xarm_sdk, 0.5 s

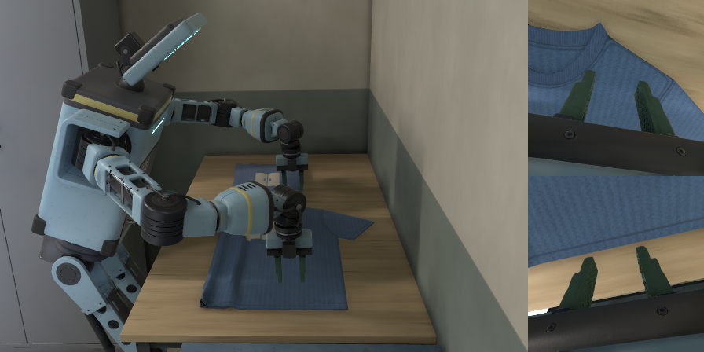R 532 -348 89, 3 1 -100, 100 -2 3, 46. L 547 290 82, 4 -1 -100, 100 -2 4, 46. Base. Camera 529 -1630 831, -4 94 -34, 100 3 -3
right.set_servo_cartesian([531.5, -347.7, 88.8, 178.4, -0.4, 88.9])
right.set_gripper_position(355)
left.set_servo_cartesian([546.8, 290.3, 82.1, 177.7, 0.6, 88.8])
left.set_gripper_position(359)
base.move(0.0, 0.0, 0.0)

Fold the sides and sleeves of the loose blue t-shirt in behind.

right.set_servo_cartesian([563.6, -348.3, 94.8, 179.9, -0.5, 88.9])
left.set_servo_cartesian([578.4, 290.0, 88.7, 179.2, 0.7, 88.7])
base.move(-0.2, 0.1, 0.0)
